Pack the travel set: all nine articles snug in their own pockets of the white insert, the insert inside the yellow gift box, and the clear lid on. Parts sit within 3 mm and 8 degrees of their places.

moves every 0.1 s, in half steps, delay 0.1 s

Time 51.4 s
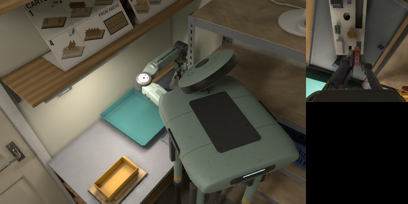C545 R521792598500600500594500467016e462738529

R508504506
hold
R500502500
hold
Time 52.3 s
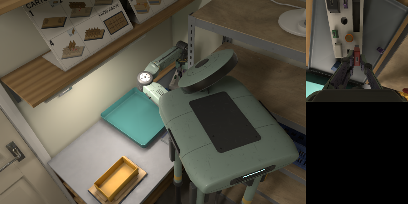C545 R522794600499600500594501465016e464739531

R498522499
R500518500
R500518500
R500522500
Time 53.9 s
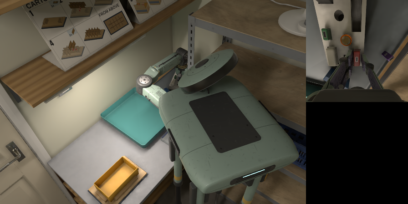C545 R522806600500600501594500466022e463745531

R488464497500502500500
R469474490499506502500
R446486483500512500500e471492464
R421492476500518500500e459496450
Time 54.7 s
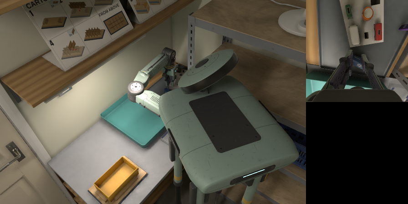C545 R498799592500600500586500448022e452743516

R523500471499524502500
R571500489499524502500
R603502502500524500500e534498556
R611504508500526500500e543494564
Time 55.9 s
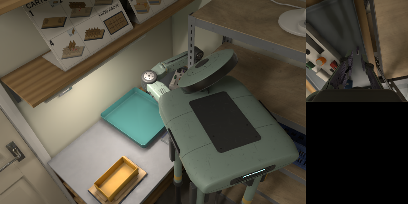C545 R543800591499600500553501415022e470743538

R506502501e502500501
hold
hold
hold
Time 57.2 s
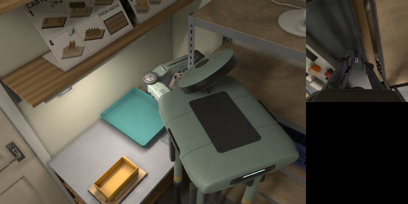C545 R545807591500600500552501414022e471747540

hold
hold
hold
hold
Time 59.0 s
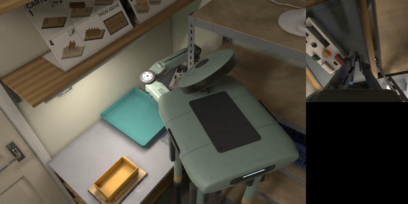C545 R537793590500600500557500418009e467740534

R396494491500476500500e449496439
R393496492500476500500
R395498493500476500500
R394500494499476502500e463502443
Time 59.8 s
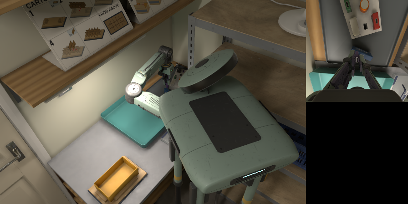C545 R494792589500600500582500443009e449741511

R570502544500476500500
R590502538501478503500e547488564
R580502531501480503500e543488554
R560502522502486501500e531494537
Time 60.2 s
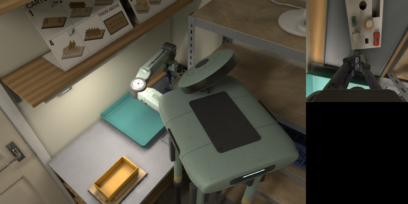C545 R504793598500600500591500458009e456740522

R542504515501490498500e520498523
R521504508
R510502502
hold
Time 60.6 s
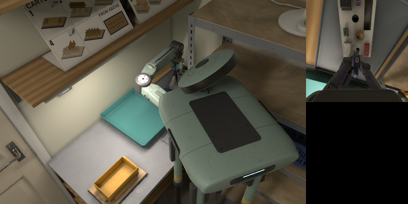C545 R514793602500600500594500466009e461739528

hold
hold
R502512501
R504524502
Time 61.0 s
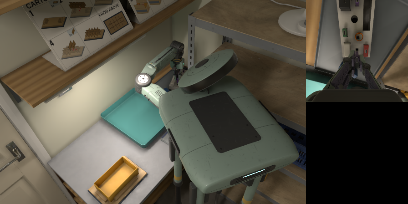C545 R514794602500600500594500465009e462739528

R504526502
R502522501
R500518500
R500518500
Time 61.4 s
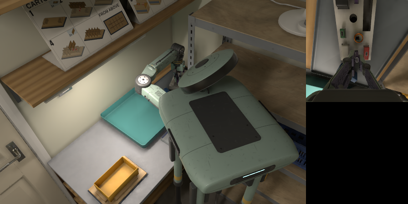C545 R515799602500600500594500465009e461742529

R500522500
R501528498
R501528498
R500524500e498504499
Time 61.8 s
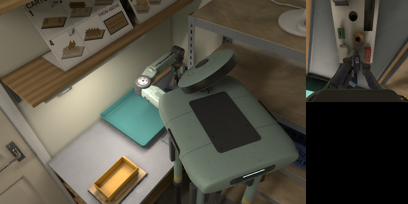C545 R515804602500600500594500465009e461745529

R500516500
hold
hold
R500502500500500500506
hold
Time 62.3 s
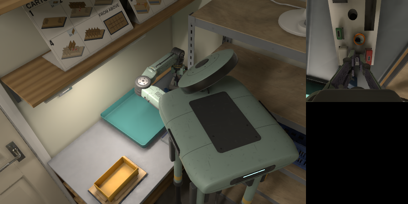C545 R515806602500600500594500465009e461745529

hold
hold
R500496500
R500480500
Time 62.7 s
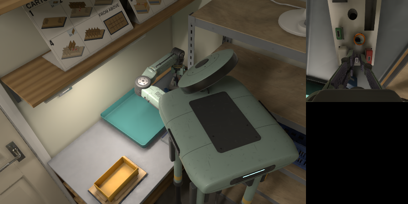C545 R515806602500600500594500465015e461745529

R498464499500498500519
R492466489500488500500
R483478479500474500500
R471486464500456500500
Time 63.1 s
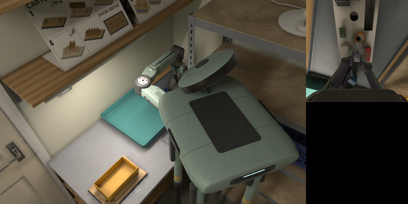C545 R514801601500600500595500469019e460743528

R460492453500442500500e467480449
R455498446500436500500e464480441
R458500445498434499500e466480440
R458502447498438499500e470484442
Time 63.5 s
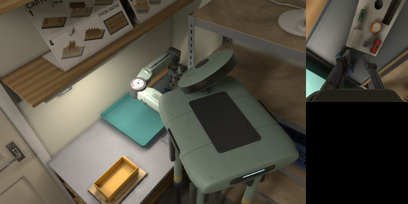C545 R507799592500600501600500507034e454739518

R463504456498446499500e476488449
R473506468500460500500
R482506478500474500500
R491506487498486499500
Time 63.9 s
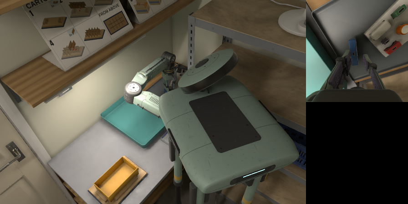C545 R499800582500600501589500545034e448736507

R496504494498492499500
R500504500
hold
hold
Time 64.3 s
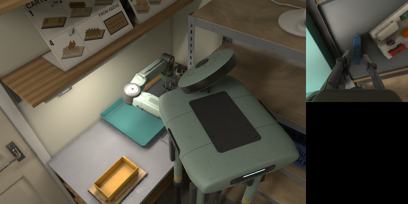C545 R498801580500600500586500551034e447737505

hold
R500512500500502500500
R499524502
R499532502
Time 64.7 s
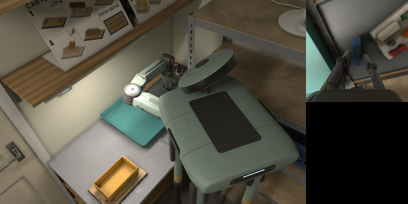C545 R498802581500600500586500551034e447737506

R500530500500500500482
R500520500
hold
hold
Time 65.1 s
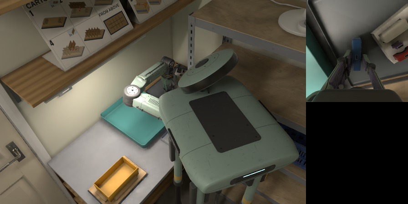C545 R498808581500600500586500551026e447741506

hold
hold
hold
R500480500e504484497
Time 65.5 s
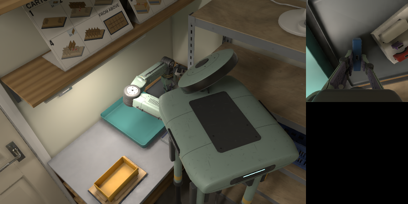C545 R498808581500600500586500551022e447741506

R500460500e505472494
R501442498
R502436501500502500500
R511452514500508500500
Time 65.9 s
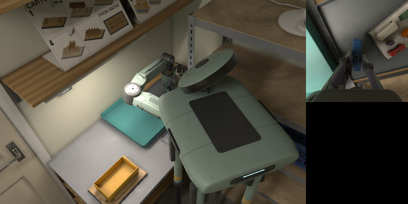C545 R498799581500600500586500550022e448736505

R523470531500518500500
R537486548499528502500
R549490565499536502500e541502572
R556494573502540501500e548504576
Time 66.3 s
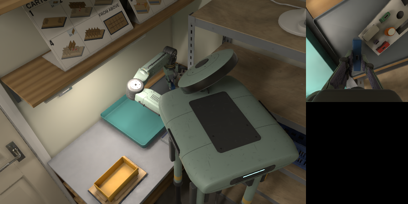C545 R504793588500600500593500536022e452735512

R557496576502542501500e553508576
R558498574502544501500e555514572
R558500574503542499500e560514570
R557502576503542499500e565514568
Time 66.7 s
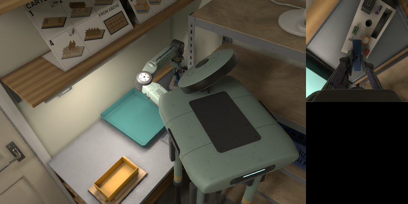C545 R516792604500600500600500506022e463736529

R556502573502542501500e570514564
R553502567502540501500e568514557
R547504560502534501500e563512545
R534504545503526499500
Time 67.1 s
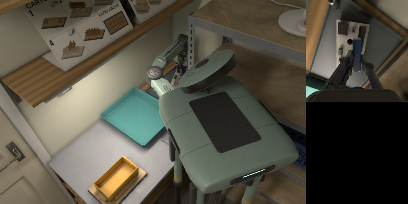C545 R527792619500600500597500476022e477740542

R521504530503516499500
R510502516502508501500
R506502507500504500500
R501502503
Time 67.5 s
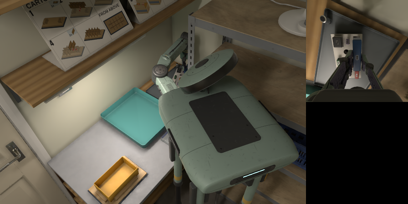C545 R532793625500600500594500466022e485741548

hold
hold
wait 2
R497510501
R497522501500498500500
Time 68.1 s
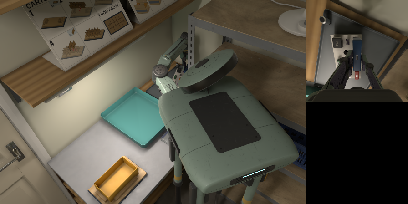C545 R532794625500600500594500466022e486742548

R499526502
R499522502
R500518500
R500516500
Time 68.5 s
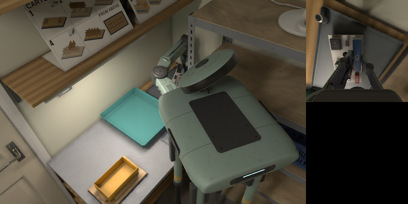C545 R531799626500600500594500466022e485744548

R500520500
R500526500e496506498
R500528500
R500522500
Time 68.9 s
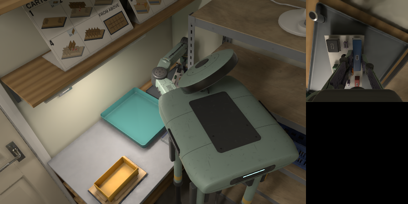C545 R531804626500600500594500466022e485746549

R500514500
hold
hold
R500502500500500500510
R500502500500500500505
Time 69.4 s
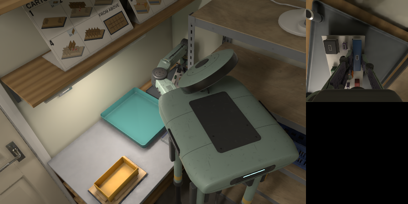C545 R531806626500600500594500466022e484748549

hold
hold
R498488499
R500470500
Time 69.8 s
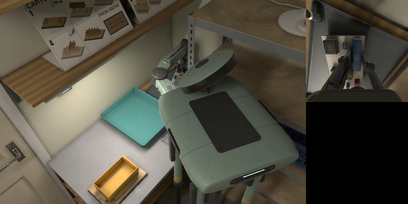C545 R531806626500600500594500466027e484748549

R496460509502496501505
R491468524506490501500
R480480543511480501500
R470488563515470501500e520492509
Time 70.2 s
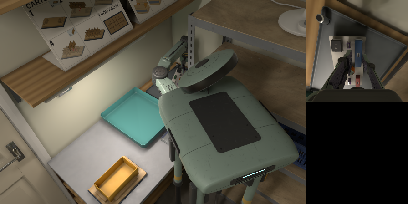C545 R530800628500600502595501470030e485745549

R466492577517464501500e530494512
R463496582518462500500e533502514
R464500580519462498500
R466502572519466498500
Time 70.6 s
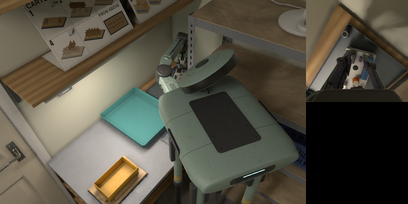C545 R523798643498599512600503494032e492745552

R474504561516472499500
R482504542512480499500
R490504526509488500500
R494504513
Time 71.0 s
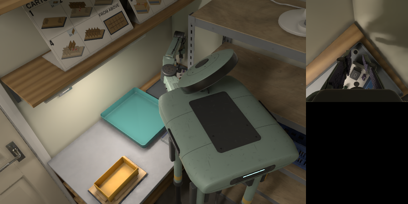C545 R517799656496598522599501515032e499748555

R497504505503498499500
hold
R500502500
hold
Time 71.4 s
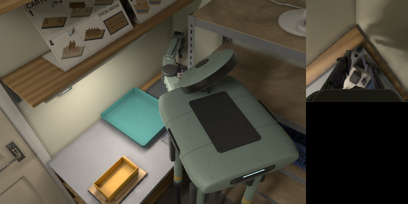C545 R517799657496597524598500518032e499748555

hold
R499512502502500496500
R496524503503500495500
R496532503
R499530502501500498483
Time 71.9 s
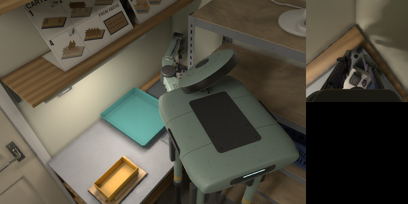C545 R516802658498597525598498518032e497750555

R501522498
hold
R500500500
hold
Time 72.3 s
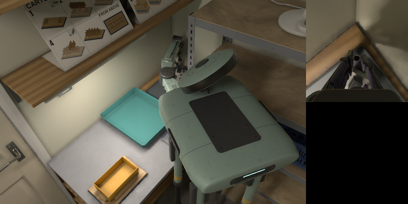C545 R516806658499597525598497518019e496752555

hold
R500500500
R500498500
R500482500
R500460500e507474499
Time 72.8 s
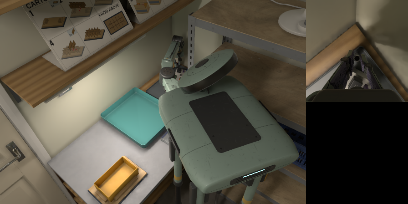C545 R516806658499597525598497518018e496752555

R500442500e514466502
R499438497498498499500e517470501
R503452484498490499500e497472496
R506470468497476501500
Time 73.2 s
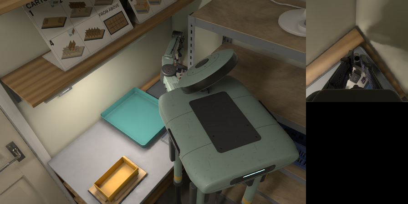C545 R516796657499597525598496518018e498747555

R509486447496462500500
R514490432496450500500
R515496421495442502500
R515498421496442503500e468466474
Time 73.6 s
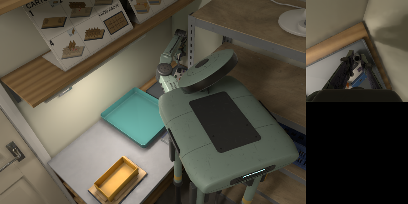C545 R518791647492597522590497543018e490741550

R515502425499446502500
R513502435499452502500
R510504451497464501500
R506506468499474502500
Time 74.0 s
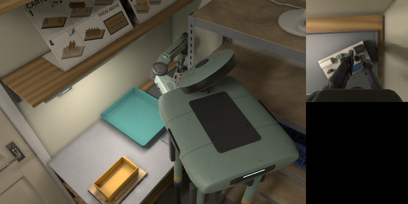C545 R522791632483597517567499574018e484735545

R504506482499486502500
R502504492500494500500
R502504496498498499500
hold
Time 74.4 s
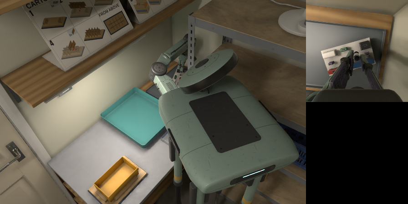C545 R522792627480597514557500582018e483734544

R502502501
hold
hold
hold
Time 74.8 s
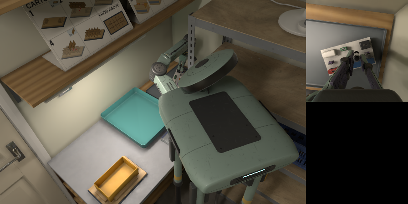C545 R523793627480597514557500582018e483735544

R498502499505500498500
R496506498509502495500
R496512498
R497516501
R501520503e500502500
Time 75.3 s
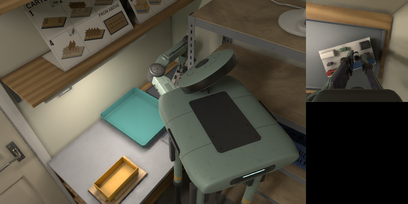C545 R522794627482597518558496582018e480735543

R500520500
R501518498
R500518500
R500522500
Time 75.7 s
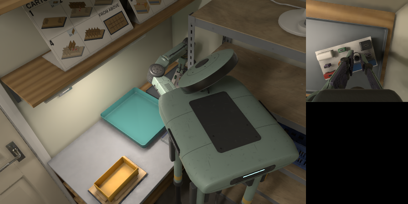C545 R522798627482597518558496582018e480737543

R500528500
R500528500
R500524500
R500516500
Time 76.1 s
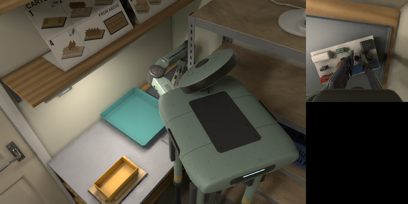C545 R522803627482597517558496582018e479739544

hold
hold
R502502501500500500510
R502502501500500500506
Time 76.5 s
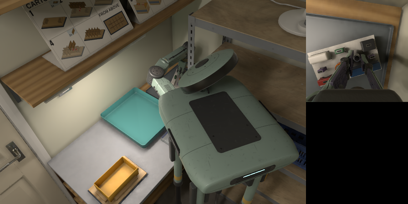C545 R522805627482597518558496582018e479740544

hold
R498500499
R498490499
R500470500e503480495
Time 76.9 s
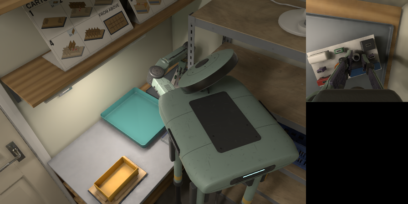C545 R522805627482597518558496582025e479740544

R501462498499496497540
R498472495496490494540
R495486487493482488540
R493494481489476481540
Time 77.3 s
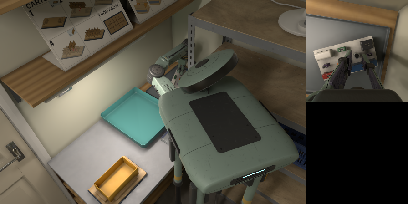C545 R522799626484597516555495583029e479737543

R494498480487472481540
R494502480486472482539
R497504483487476485500
R497506488490482489500
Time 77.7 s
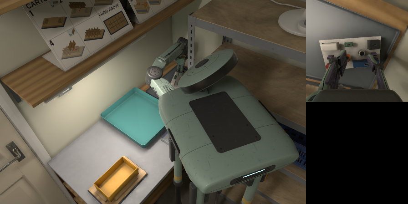C545 R521799622494600506537497593063e477740542

R499508493494490493500
R499508497
R498506499
hold
